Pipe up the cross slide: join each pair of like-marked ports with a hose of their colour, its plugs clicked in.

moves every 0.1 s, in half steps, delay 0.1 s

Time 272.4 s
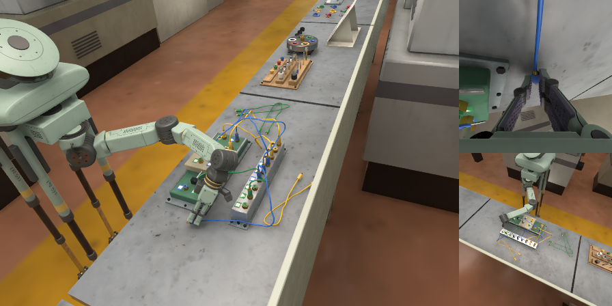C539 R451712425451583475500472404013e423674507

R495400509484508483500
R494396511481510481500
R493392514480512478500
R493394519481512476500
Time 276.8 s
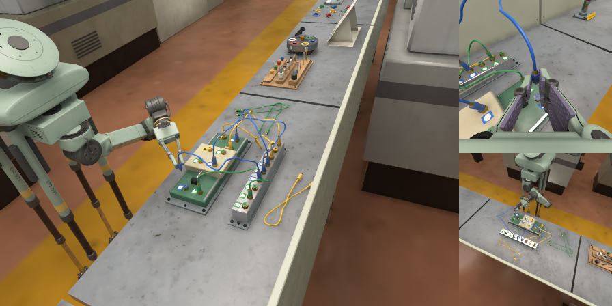C539 R438678463536551422408504460013e384709566

R518502543
R515550537
R507584517
R501592503
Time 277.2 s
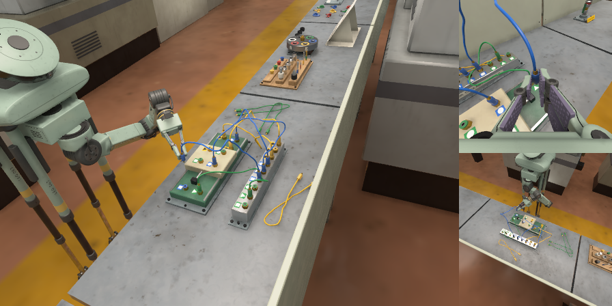C539 R441680470536551422408504460013e380714567

R497576496e472564481
R497558496
R499542497
R497528494
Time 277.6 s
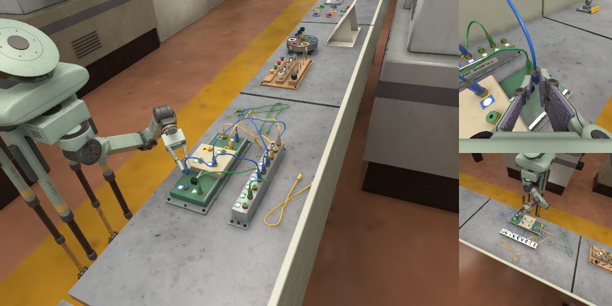C539 R441697470536551422408504460013e372730563

R495518488
R491508475
R486502466
R488498471
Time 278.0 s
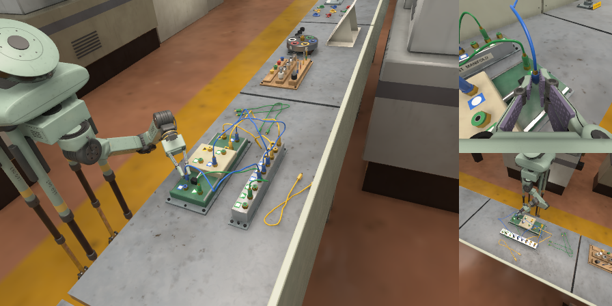C539 R440701467536551422408504460013e372732562

R493498483
R497500492
R499504497
R500510500
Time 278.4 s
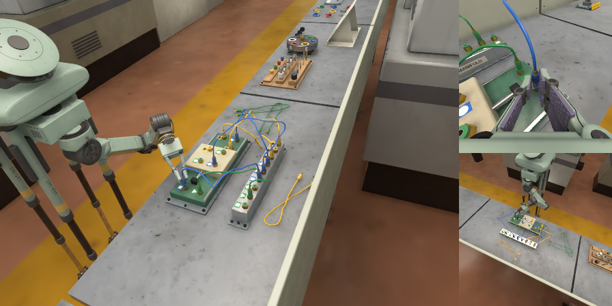C539 R438701462536551422408504460013e374731561

R500516500
R500518500502500501500
R501522498505500503500
R501524498
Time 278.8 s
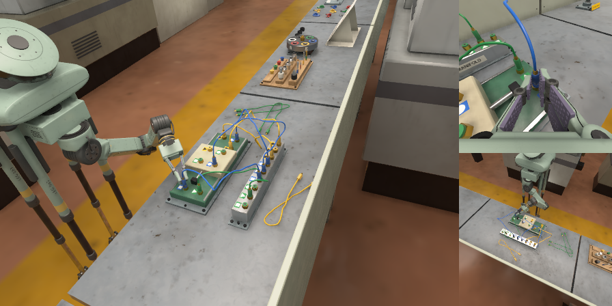C539 R438702463537550422409505460013e372734560

R502526496507500504500
R502528496510502507500
R503530495511502508500
R503530495
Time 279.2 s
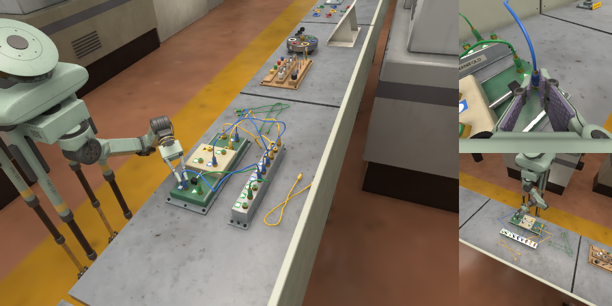C539 R438703463537550422409505460013e372734560

R503530495
hold
hold
hold
